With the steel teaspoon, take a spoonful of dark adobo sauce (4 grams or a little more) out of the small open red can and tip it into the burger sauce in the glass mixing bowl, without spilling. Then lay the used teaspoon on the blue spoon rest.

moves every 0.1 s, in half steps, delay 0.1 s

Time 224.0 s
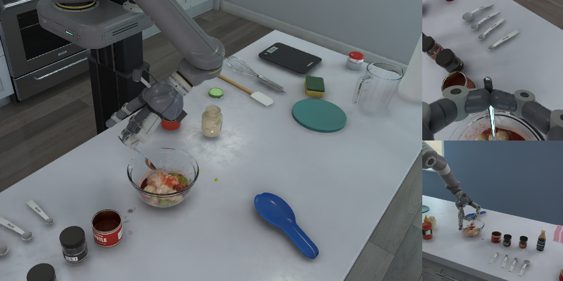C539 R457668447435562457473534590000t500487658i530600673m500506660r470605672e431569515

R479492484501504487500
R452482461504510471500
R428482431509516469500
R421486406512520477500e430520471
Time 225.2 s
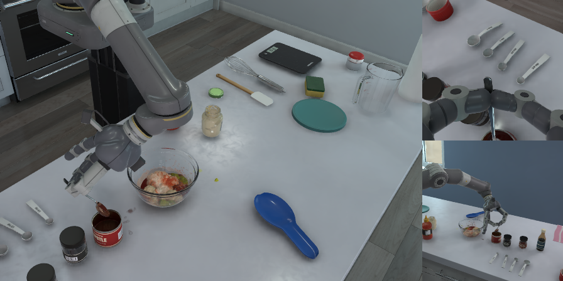C539 R435670412427564477492527596000t500487658i530600674m500506660r470605672e430593504

hold
R507528499493492510500
R514556498487486518500
R515566500489488519500
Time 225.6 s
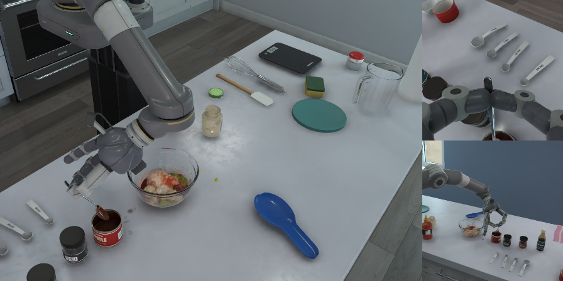C539 R435674412425559471487530595000t500487658i530600674m500506660r470605672e432594504

R513558501495494515500
R506536501
R500516500502500496500
R488520501507514464500e449488477
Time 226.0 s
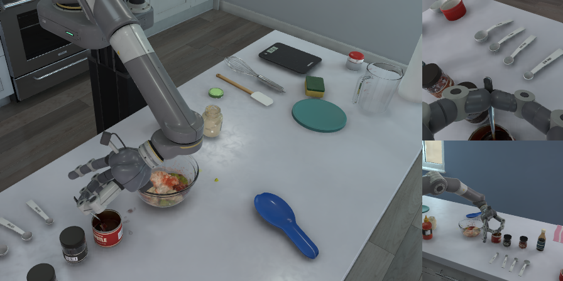C539 R438684411421552466481532593000t500487658i530600674m500506660r470605672e438604505

R479534502512526433500
R468518499511522426500e373430474
R464494502508510429500e360402490
R466482507503504434500e359406503
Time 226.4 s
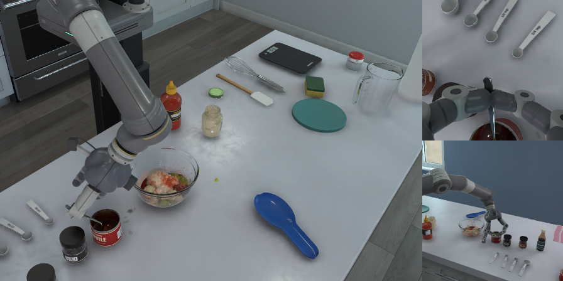C539 R433690411447583481508527596000t500487658i530600674m500506660r470605672e421597500

R464484506502504437500
R470500504501502439500
R479516504502500437500e358494514
R485524504501500435500e372508517
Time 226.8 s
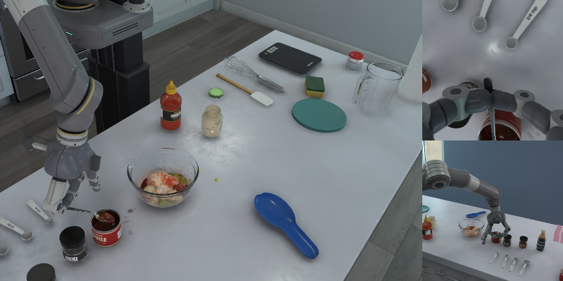C539 R428689413489598482521520596000t500487658i530600674m500506660r470605672e391583502

R488510501499500449500e408508516
R494488499
R500482500
R504492502501500498500
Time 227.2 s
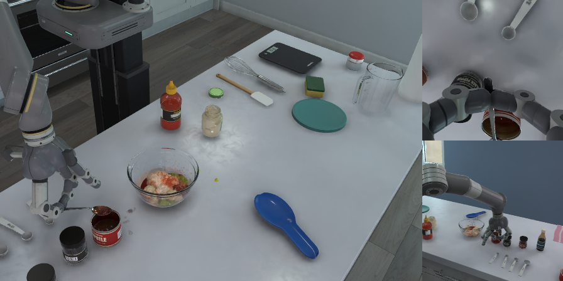C539 R427690413516597481526514596000t500487658i530600673m500506660r470605672e372583505

hold
R497500501501500498500
hold
hold
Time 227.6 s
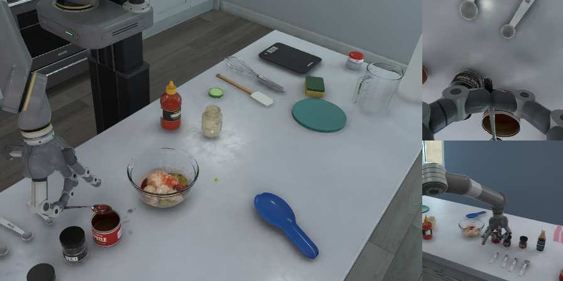C539 R426689413516597482526514596000t500487658i530600673m500506660r470605672e372583505

hold
R500500500
R500514500
R500534500
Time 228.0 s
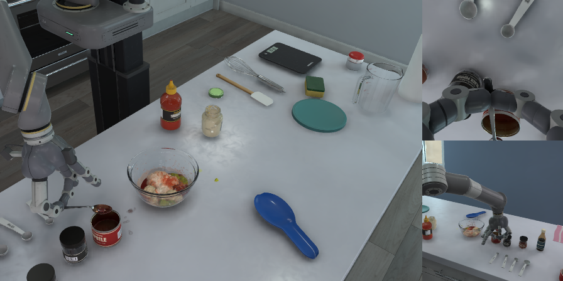C539 R427689413517597482526513596000t500487658i530600673m500506660r470605672e371583505

R500520500
R498480499
R497466501
R499482502
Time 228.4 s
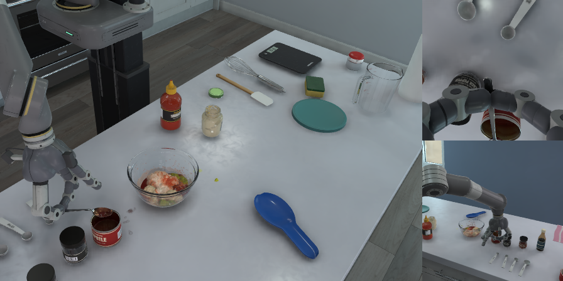C539 R427690413516597482526514596000t500487658i530600674m500506660r470605672e372584505

hold
hold
hold
hold
